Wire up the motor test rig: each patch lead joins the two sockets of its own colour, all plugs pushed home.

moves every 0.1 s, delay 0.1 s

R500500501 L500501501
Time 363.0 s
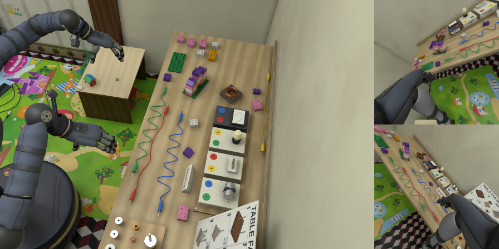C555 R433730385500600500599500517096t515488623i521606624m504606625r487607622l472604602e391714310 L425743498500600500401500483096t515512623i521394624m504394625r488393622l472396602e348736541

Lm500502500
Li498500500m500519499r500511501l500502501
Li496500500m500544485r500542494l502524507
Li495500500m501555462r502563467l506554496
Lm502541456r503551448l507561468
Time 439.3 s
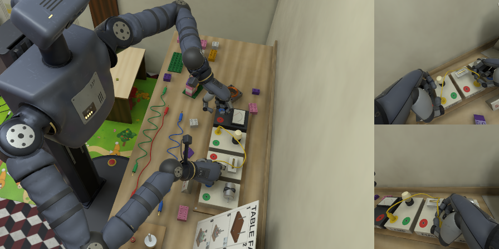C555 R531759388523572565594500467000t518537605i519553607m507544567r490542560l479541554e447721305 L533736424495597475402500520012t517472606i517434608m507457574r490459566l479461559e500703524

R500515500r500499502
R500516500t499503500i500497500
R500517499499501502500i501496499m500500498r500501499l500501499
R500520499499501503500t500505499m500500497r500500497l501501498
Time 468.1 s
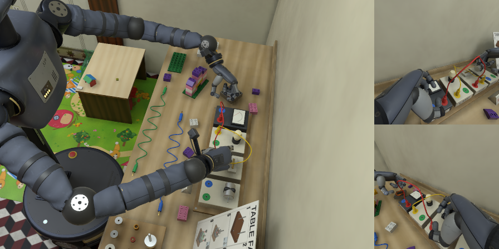C555 R529747391494580560599496516012t517528606i518566608m507544574r490540567l479539560e437702325 L540748450485580441407509535016t517475606i517431607m506457574r490459566l479461560e453721525

R477508487482504499500 L481509501517504494500
R479509488482504499500e489477483 L483508502517504493500
R481510489482505500500 L485509502516503493500
R482510490481505500500 L486510503516503493500
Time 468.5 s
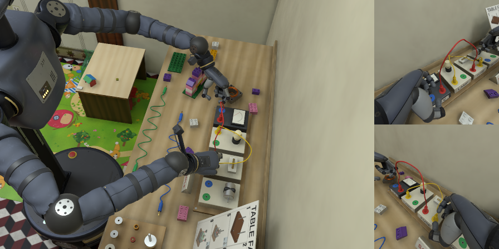C555 R521750384499591541599496511012t517527606i518566608m507544574r490540567l479539560e434695320 L533751450490592461409508542017t517475606i517431607m506457574r490459566l479461560e452719528

R482510490481504500500 L485510502516504493500
R482509490482504500500 L485509502516504493500
R482508489482504500500 L485508501516504492500
R482508489482505500500 L485507500516504492500
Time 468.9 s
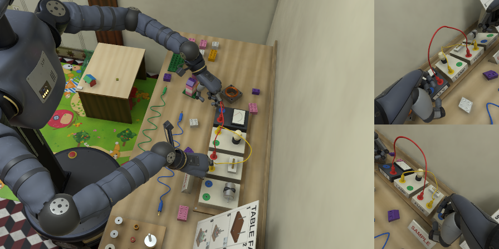C555 R514754378502599515600497506012t517527606i518566608m507544574r490540567l479539560e432690318 L527755451498599485412506548017t517475606i517431607m506457574r490459566l479461560e451717531

R482508489482505501500 L484507500516504491500
R482508489481504501500e498494498 L484508500516504491500
R482508489481504501500e500495500 L484509501515504491500
R483509490482504502500e500495499 L484509501515505491500
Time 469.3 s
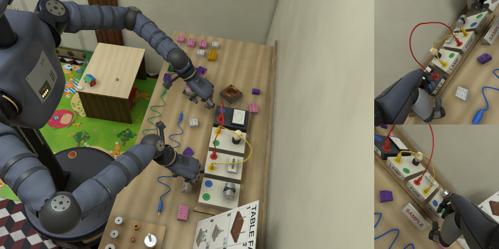C555 R507757371503599488600497499012t517527606i518566608m507544574r490540567l479539560e433688318 L521758451510599508416504554017t517475606i517431607m506457574r490459566l479461560e451716531

R483510490482504503500 L485510502515505491500e508503490
R483508490482504502500 L486508502515504490500
R483508490482504502500 L485507501515504489500
R481511488481505503500 L482511500515504490500
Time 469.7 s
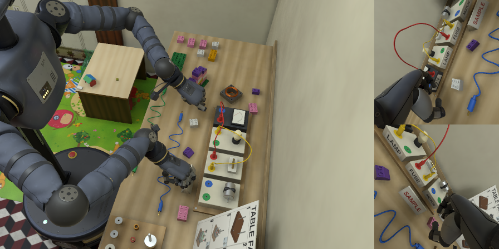C555 R499761364499592460600498493012t517527606i518566608m507544574r490540567l479539560e437686323 L515761452527591532421502561017t517475606i517431607m506457574r490459566l479461560e452717530

R481509487482505503500 L483510500514505489500
R480510487482504503500 L483510500514505489500
R480512487482504504500 L482511501514505489500
R480513488483504504500 L483513501513504489500
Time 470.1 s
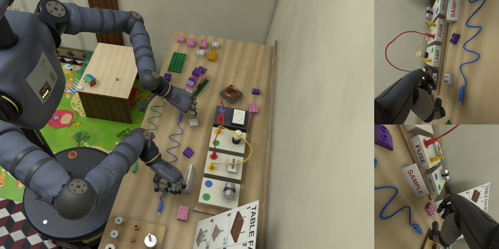C555 R490764357492578438599499487012t517527606i518566608m507544574r490540567l479539560e441689328 L508764452543577547425501567017t517475606i517431607m506457574r490459566l479461560e451720528

R485513491486503503500 L487514502510503491500
R490513494490502502500 L492512501507502494500
R495509497494501501500 L496507501
L499504501501501499500
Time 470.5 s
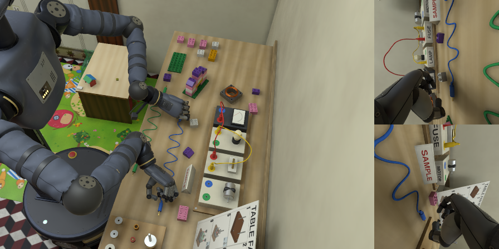C555 R485768353488567427599499484012t517527606i518566608m507544574r490540567l479539560e442692331 L504768452551567554428500569017t517475606i517431607m506457574r490459566l479461560e451723526

hold
hold
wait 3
R501501502
hold
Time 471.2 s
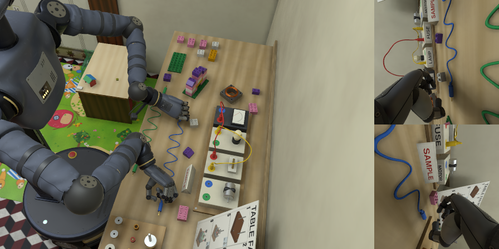C555 R485768353488567426599499484012t517527606i518566608m507544574r490540567l479539560e443693331 L504768452552567553428500570017t517475606i517431607m506457574r490459566l479461560e451724526

hold
hold
R500508500500501501500 L500509502500499500500
R500515500 L500516502
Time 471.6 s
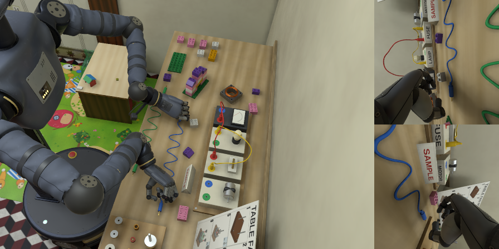C555 R485768353488567427599499484012t517527606i518566608m507544574r490540567l479539560e443693332 L504768453552567554428500569017t517475606i517431607m506457574r490459566l479461560e451724526

R500519500e496507496 L500520501e503507486
R501519500e496506496 L501519501500499500500
R500517501 L500516501
R500513501 L499513501
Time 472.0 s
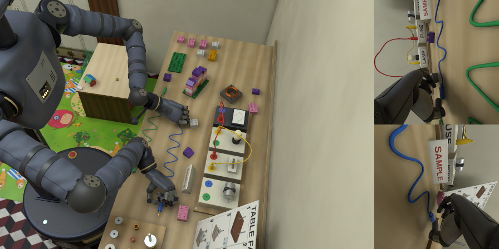C555 R485776353487567427599500483012t517527606i518566608m507544574r490540567l479539560e443697333 L504776453551567555427500568017t517475606i517431607m506457574r490459566l479461560e450726524

R500509501 L499510501
R500506501 L500507501
hold
hold
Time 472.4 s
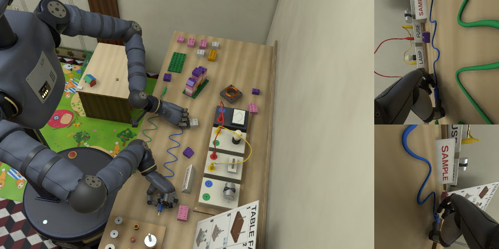C555 R485779353487567427599500483012t517528606i517566608m507544574r490540567l479539560e443699334 L504779453551567555427500568017t517475606i517431607m506457574r490459566l479461560e449727523

Rt501504500i501496500 Lt500496500i500504500
Ri501495500 Li500505500
Rt501504500 Lt501496500
Rt500503500i500495500 Lt501497500i501505500
Ri500495500 Li501505500
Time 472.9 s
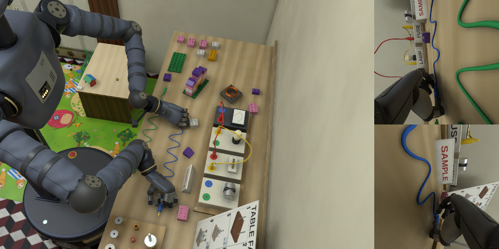C555 R486779353488567427599500483008t517531606i518563608m507544574r490540567l479539560e443699334 L504779452551567554427500568012t517472606i517434608m506457574r490459566l479461560e449727523

Lt501498500i501505500
Rt500502500i500495500 Lt500498500i500505500
Rt501503500i501495500 Lt500497500i500505500
Ri501495500 Lt500497500i500505500
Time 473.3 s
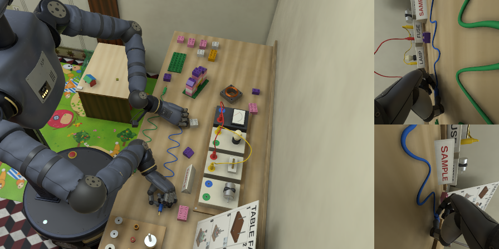C555 R486779353488567427599500483004t517533606i518560608m507544574r490540567l479539560e443699334 L504779452551567554427500568007t517470606i518439608m506457574r490459566l479461560e449727523

Rt501502499i501496498r500501499 Lt500496500i500505500
Rt501511493i502488492m500500497r500500497l500500498 Lt500498500i500503500
Rt502520487i504481486 Lt501492496i502508495m500500499r500500499l500500499
Rt503522485i505479484m500500497r500500497l501500497 Lt503484490i504516489m500500497r500500497l500500497
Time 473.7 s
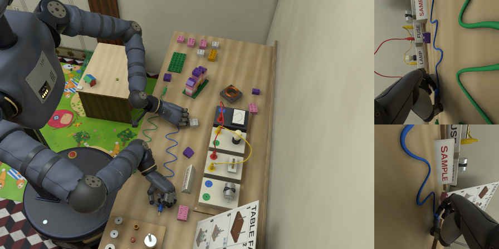C555 R486779353488567427599500483002t517534606i518558608m507544574r490540566l479539559e443699334 L504779452551567554427500568003t517467607i518442608m506457574r490459566l479461560e449727523

Rt503523485i505478484m500500497r500500497 Lt504477485i505521484
Ri505477484m500500497r500500497l501501498 Lm500500497r500500497l501500497
Rm500500497r500500497l500500498 Lt504476484i505522484m500500497r500500497l501499498
Rm500500497r500500497l500500498 L501503502m500500497l501499498
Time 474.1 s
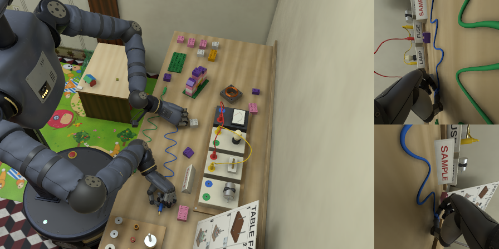C555 R486779353488567427599500483001t517535606i519559608m507544569r490540562l479540556e443699334 L504779452551567554427500568001t517466606i519442607m506457571r490459562l479461556e449727523

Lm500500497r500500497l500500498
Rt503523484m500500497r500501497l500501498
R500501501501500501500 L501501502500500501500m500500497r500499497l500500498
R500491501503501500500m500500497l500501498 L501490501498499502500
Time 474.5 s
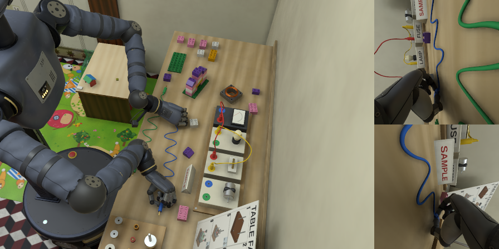C555 R486779353488567427599500483001t517535606i519558608m507544566r491540559l479540554e443699334 L504779452551567554427500568001t517466607i519442608m506457568r490459560l479460554e449727523

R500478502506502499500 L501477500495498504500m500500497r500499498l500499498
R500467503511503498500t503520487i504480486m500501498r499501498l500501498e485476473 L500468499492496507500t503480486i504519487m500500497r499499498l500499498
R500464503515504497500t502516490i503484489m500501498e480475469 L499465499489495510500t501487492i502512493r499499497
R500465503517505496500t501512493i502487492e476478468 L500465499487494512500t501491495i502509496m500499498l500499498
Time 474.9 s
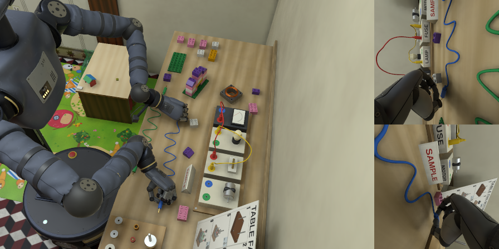C555 R486769354486576436598501480001t518535606i519558609m507544563r490541556l478541551e440691326 L504769452543575550424500565000t518460603i520449604m506456564r490458557l478459552e451723526

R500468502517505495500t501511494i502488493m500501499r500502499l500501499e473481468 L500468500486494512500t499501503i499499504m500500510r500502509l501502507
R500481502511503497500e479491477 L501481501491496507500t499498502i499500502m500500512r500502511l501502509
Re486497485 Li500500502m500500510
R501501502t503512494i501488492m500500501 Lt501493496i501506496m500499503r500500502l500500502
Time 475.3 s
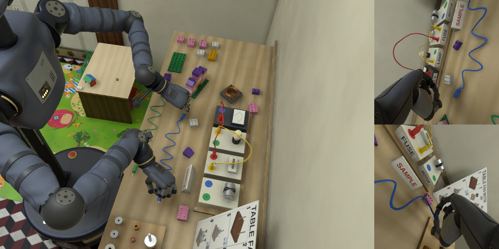C555 R485759355487587452597500475002t516535606i520558609m507545562r490543555l478542550e435686320 L503758451530587540420500560000t518461606i519448608m506457571r490460563l479461557e451719529

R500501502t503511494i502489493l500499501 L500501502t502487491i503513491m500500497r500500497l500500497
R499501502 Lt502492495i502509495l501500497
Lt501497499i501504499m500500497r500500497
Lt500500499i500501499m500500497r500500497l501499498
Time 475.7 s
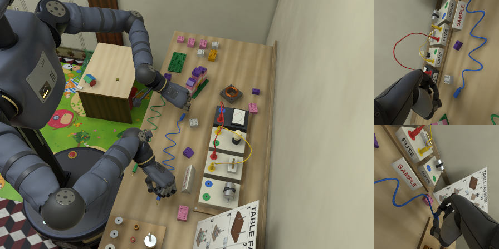C555 R485758355487587453597501475002t518534607i518557608m507545563r490543555l478542551e435686320 L503758451530587540420500560000t517459606i519449607m507457571r490460563l479461557e451719529

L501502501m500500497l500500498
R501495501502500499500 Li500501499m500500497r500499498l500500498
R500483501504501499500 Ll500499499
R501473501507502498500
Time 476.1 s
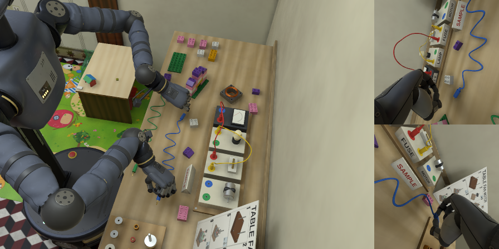C555 R486757355488588454597501475002t518534607i518557608m507545563r490543555l478542551e433685318 L503758451530587540420500560000t517460606i519449607m507456568r490460560l479461554e451719529

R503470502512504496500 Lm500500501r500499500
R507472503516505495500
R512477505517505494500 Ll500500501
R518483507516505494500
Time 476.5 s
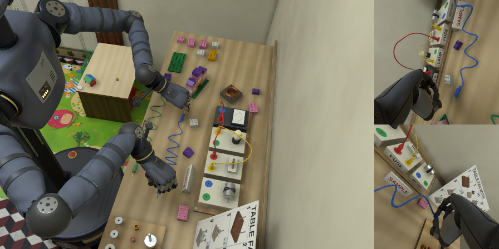C555 R487745356490596472595501469002t518534607i518557608m507545563r490543555l478542551e427681313 L503758451530587540420500560000t517460606i519449607m507457568r490459560l479459554e451719529

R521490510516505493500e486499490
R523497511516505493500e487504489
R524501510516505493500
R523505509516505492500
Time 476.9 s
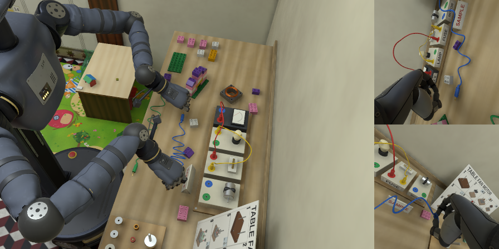C555 R497741361498600497593501463002t518534607i518557608m507545563r490543555l478542551e426682312 L503758451530587540420500560000t517460606i519449607m507457568r490459560l478459555e451718529

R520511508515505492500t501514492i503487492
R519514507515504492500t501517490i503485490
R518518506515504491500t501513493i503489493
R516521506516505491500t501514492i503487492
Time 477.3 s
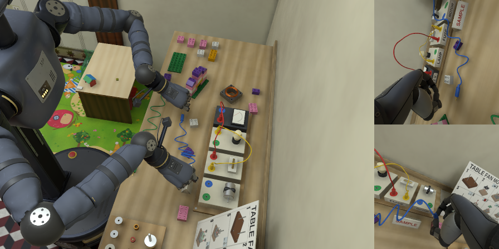C555 R506745365509598519590500457002t518534607i519557608m507545563r490543555l478542551e425690311 L503758451530587540420500560000t517460606i519449607m507457568r490459560l478459555e451719529

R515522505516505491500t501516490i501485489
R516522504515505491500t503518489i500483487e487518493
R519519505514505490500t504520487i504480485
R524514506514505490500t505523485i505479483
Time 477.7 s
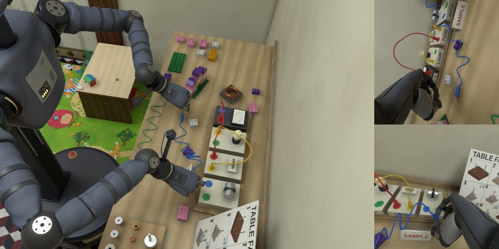C555 R512753368521590537587500451002t516535606i519558609m507545563r490543555l478542551e423696310 L503758451530587540420500560000t517460606i519449607m507457568r490459560l478459555e451719529

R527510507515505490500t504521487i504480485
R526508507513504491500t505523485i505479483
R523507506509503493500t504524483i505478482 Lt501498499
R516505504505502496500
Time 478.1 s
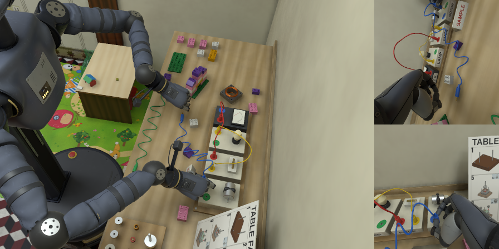C555 R523757371535577553584500445002t517534607i518558608m507545563r490543555l478542551e424705313 L503758451530587540420500560000t517460606i519449607m507457568r490459560l478459555e451719529

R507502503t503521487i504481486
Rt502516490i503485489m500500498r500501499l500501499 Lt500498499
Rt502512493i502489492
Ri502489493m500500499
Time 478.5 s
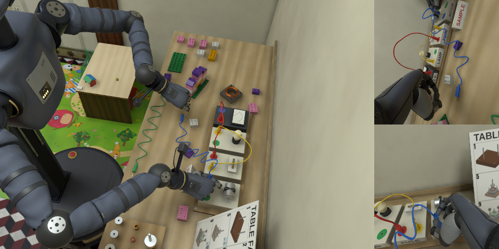C555 R528758372538573556583500444002t517534607i519558608m507545562r490544555l477542550e425708315 L503758451530587540420500560000t517460606i519449607m507457568r490459560l478459555e451719529

R500502501m500500501l501500500 L500502501500497500500t500499500i500500499r500500501
L501504501500493500500t500505501i499493501m500500502r500500502l500500501
Rt501511494r500499501 L501506501500488500500t500512501i498486501m500499504r500502503l500500502
L501508501500484500500t500514502i498484501r500502504
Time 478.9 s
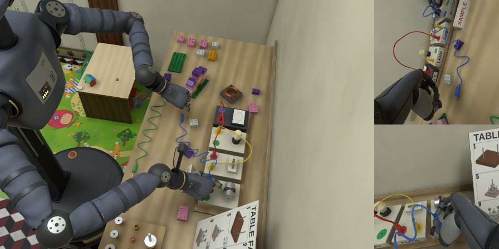C555 R528758372538573556583500444002t518534606i520558608m507545562r490544554l478543550e425708315 L503759451528587541417500556000t517461606i519447607m507457569r490459561l478459555e452720527

L501508501501482500500m500500502l500500502
L501508501501481500500t500504499m499501503r500500502
L501507501501481500500i500500499
L501507501501481500500t500500499m500500502r500499501l501502502
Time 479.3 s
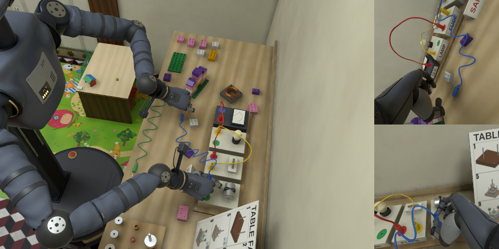C555 R528758372538573556583500444002t517534606i520558608m507545562r490543555l478542550e425708315 L503762451515586548405500530015t517474607i517431608m506457573r490460565l478459558e455726517

L501507501501481499500
L501507501501481499500l500501501e507505466
L501507501501481500500
L501507501500482500500e510497469
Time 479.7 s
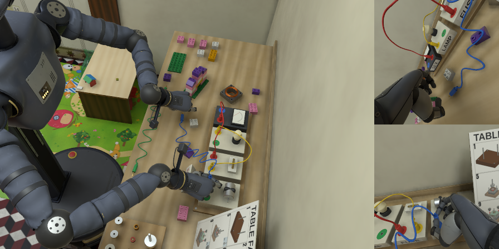C555 R528758372538573556583500444002t517534606i520558608m507545562r490543555l478542550e425708316 L503764451502585552400500502015t517474606i517432607m506456574r490460566l479461559e456728507

L500508499500482501500e520478472
L501508501501482500500e527461473
L502507502501483500500e521467474
L501507503500487500500e512482476
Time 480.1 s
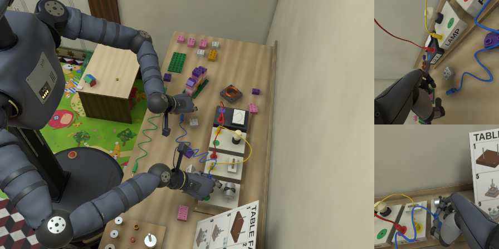C555 R528758372538573556583500444002t517534606i520558608m507545562r490543555l478542550e425708316 L503767451488585551403500476015t517474607i517432607m506456574r490460566l478461559e464717501

L500506501500492500500e506492480
L500504501
hold
hold
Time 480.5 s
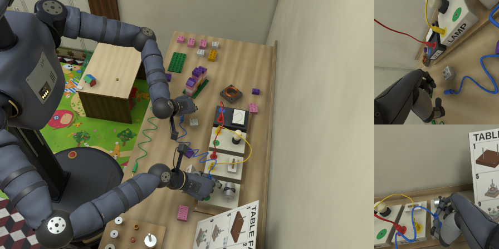C555 R528758372538573556583500444002t517534606i520558608m507545562r490543555l478542550e426708316 L503769451482585550406500466015t517474607i517432607m506456574r490460566l478461559e466715499

L500508502
Rt503511494 L500516502
L500520502
L500520502499500501500
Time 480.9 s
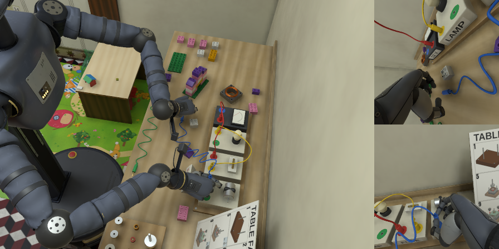C555 R528758372538573556583500444002t518534606i520558608m507545562r490543555l478542550e426708316 L503773451482585550406500466015t517474607i517432607m506456574r490460566l478461559e465717498

L500517501
L500513501500500500500
L500510501
L500507501
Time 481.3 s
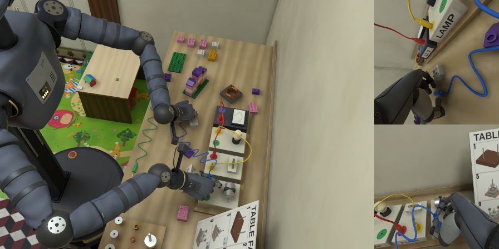C555 R528758372538573556583500444002t519534606i520557608m507545562r490543555l478542550e426708316 L503778452482585550406499466015t517474607i517432607m506456574r490460566l478461559e464720498

hold
Li500500501
Lt501496500i501503501
Lt501495500i501504501
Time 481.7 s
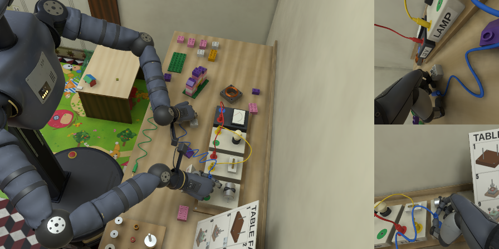C555 R528758372538573556583500444002t519534606i520557608m507545562r490543555l478542550e426708316 L503779451482585550406500466015t517474606i517432607m506456574r490460566l478461559e464720497

Li501505500
Li500505500
Li500505500
Lt500499500i500504500
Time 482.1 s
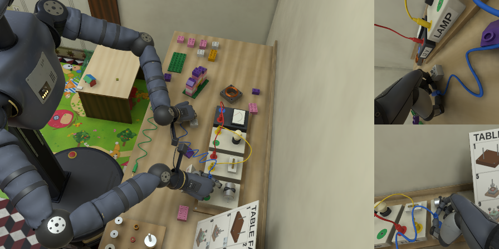C555 R528758372538573556583500444002t519534606i520557608m507545562r490543555l478542550e426708316 L503779451482585550406500466007t518469606i518438607m506456574r490460566l478461559e464720497

Lt500498500i501504500
Lt500497500i500504500
Lt500496500i500504500
Li500504501
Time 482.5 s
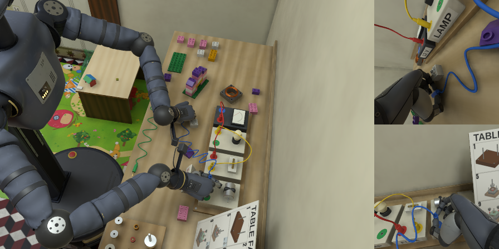C555 R528758372538573556583500444002t519534606i520557608m507545562r490543555l478542550e426708316 L503779451482585550406500466003t517467606i518441607m507456574r490460566l478461559e464720497

Lt501493496i501507496m500500498r500500499l501500499
Lt502484491i503515491m500500497r500500497l501500497
Lt503478485i505521484m500500497
Lt503479486m500500497r500500497l501500497
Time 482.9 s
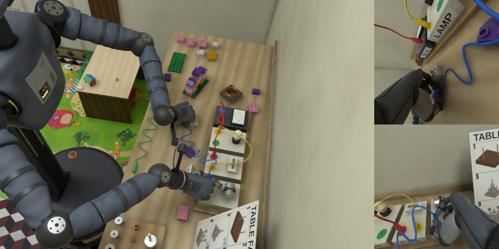C555 R528758372538573556583500444002t519534606i520557608m507545562r490543555l478542550e426708316 L503779452482585550406500466001t518465606i519442607m507456572r490460564l479461558e464720497

Lt503477485i505522484m500500497r500500497l501499498
Lm500500497r500500497l501499498
Lm500500497r500500497l500500498
hold
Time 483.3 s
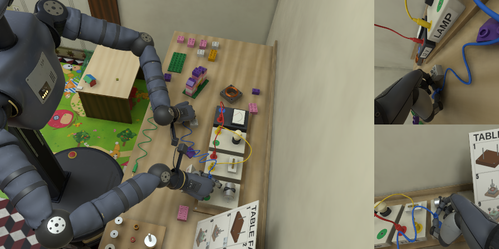C555 R528758372538573556583500444002t519534606i520557608m507545562r490543555l478542550e426708316 L503779451482585550406500466001t518465606i518441608m507456567r491460560l479460554e464720497

Lm500500497r500500497l500500498
hold
L499494501498500500500m500500497r499499498l500499498
L499482501496500499500
L500470500491500497500t502480487i505520486m500499498r500499499l500499499e506486506
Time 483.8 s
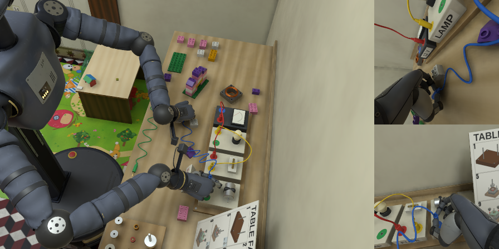C555 R528758372538573556583500444002t519534606i520557608m507545562r490543555l478542550e426708316 L503777451482586548406500466001t519465606i518442608m507456564r490460557l479460552e464720498

L499465500486500496500t500485491i503516490m500499498r500499498l500499499
L499463500483500495500t500490494i503513492m500499498l500499498
L499466500483500495500r500499499l500499499
L500468500483500495500t500488493i503514491r500498499
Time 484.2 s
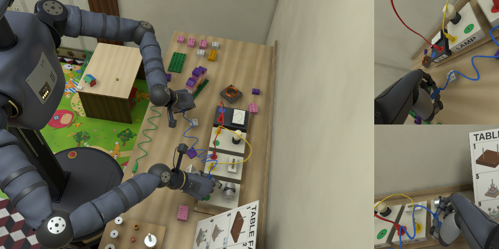C555 R528758372538573556583500444002t519534606i520557608m507545562r490543555l478542550e426708316 L503761450490596527406500467001t518464605i518443608m507455562r490458555l478458550e463714510

R500501501 L500469500483500495500t499491496i502511494
L501470500483500494500t500491496e499492512
L502472501483500494500m500500501e498492512
L506473502482500495500i503511493r499500501e497494511
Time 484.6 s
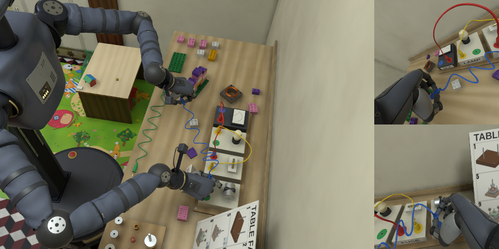C555 R528758372538573556583500444002t519534606i520557608m507545562r490543555l478542550e425708315 L504749448499600506406501467001t518465606i518443608m507455562r490457555l478458550e461712518

L511476503482500495500e496497511
L518482506482501495500e495498511
L523489508483501495500
L527497509483500495500
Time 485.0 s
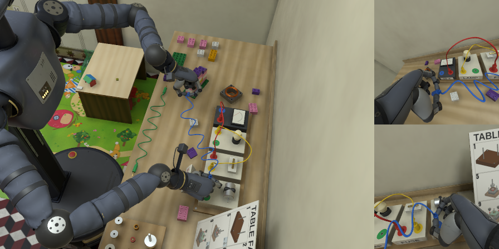C555 R528758372538573556583500444002t519534606i520557608m507545562r490543555l478542550e425708316 L510739449507598480405500468000t516464605i525444608m507455563r490457556l478458550e457710528

L527504509482500495500t503489495i496511492
L526511509482500494500t504487493i496513490l500500501
L524517507482500494500t504485492i498516488
L521523505482500494500t504482490i503519486
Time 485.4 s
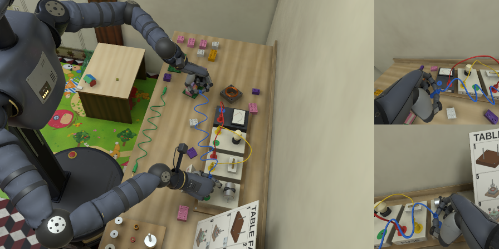C555 R528758372538573556583500444002t519534606i520557608m507545562r490543555l478542550e425708315 L521741451515589457405500468000t517464605i520443608m507455563r489457556l478458551e450713536

L518528503482500494500t504480488i504520484
L518531502483500494500t504478487i504521483
L519531501483501495500
L525525501482501495500t503479487e498518488
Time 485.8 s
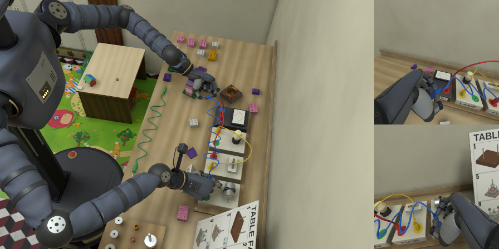C555 R528758372538573556583500444002t519534606i520557608m507545562r490543555l478542550e425708315 L530751452522574436405501468000t518464605i518443608m507455563r489457556l478458551e443720539

L531518501482500495500e504514484
L531513501486500495500
L526510501490500497500
L517506500494500498500
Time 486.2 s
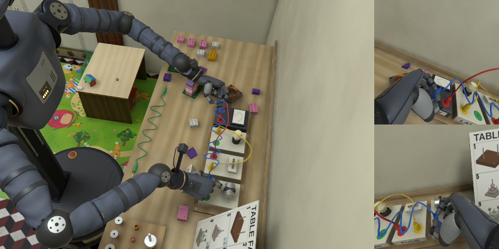C555 R528758372538573556583500444002t519534606i520557608m507545562r490543555l478542550e425708315 L542757452526556421405501469000t519464605i519443608m507455563r489457556l478458551e442725535

Lt502481489i504520485r500500499l501500500
Lt502486493i504516489m500499499r500499498l500500499
Lt501490496i502513492m500499498
Lt501492497i502511493m500500499
